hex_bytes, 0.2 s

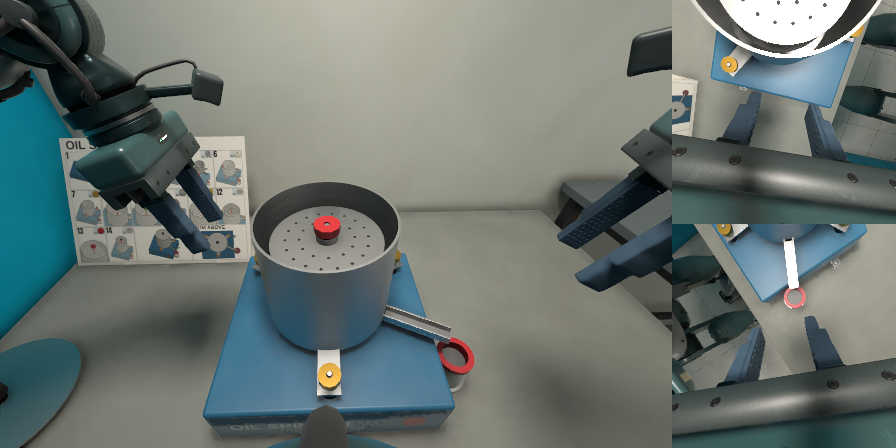R 225 171 175, -33 94 11, 32 0 95, 44. L -159 206 258, 28 96 2, 7 0 -100, 48. Base. Head -2 38. Camera 494, 0 62 79, 100 0 0

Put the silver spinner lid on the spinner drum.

8008008008008008009925AA86C89280A7B28208F7800800800800800
